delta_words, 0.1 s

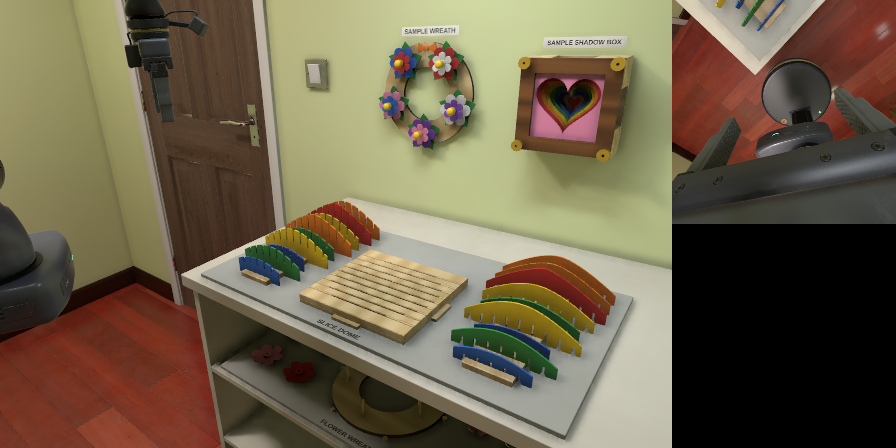R -317 134 897, 0 100 0, 40 0 -92, 110. Base. Camera 518, -2 38 92, 100 5 0

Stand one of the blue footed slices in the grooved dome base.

R right 0 B503487511
